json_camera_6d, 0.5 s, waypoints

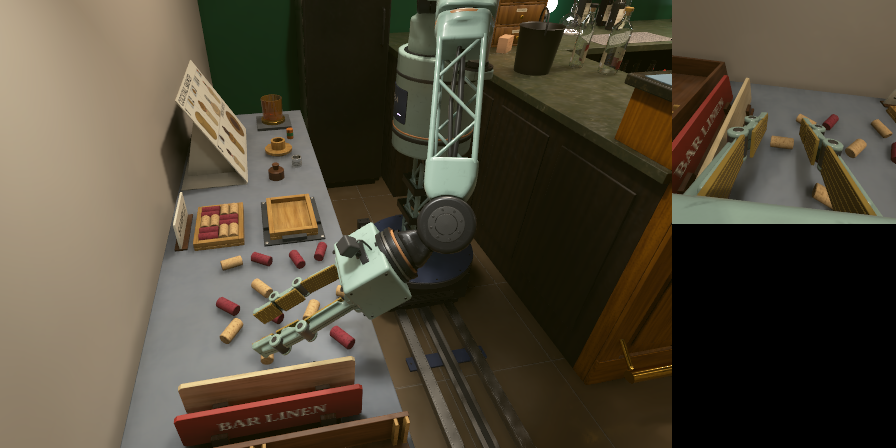R -112 175 708, -83 51 22, -14 -57 81, 60. Base. Camera 625, -1 -81 -58
{"arm": {"position": [-0.112, 0.175, 0.708], "rotation": [-0.536, -0.642, -0.548, -0.137, -0.574, 0.807], "gripper": 0.060}, "base": [0.000, 0.000, 0.000]}

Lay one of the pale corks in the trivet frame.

{"arm": {"position": [-0.114, 0.199, 0.728], "rotation": [-0.533, -0.639, -0.554, -0.151, -0.573, 0.806], "gripper": 0.060}, "base": [0.000, 0.000, 0.000]}
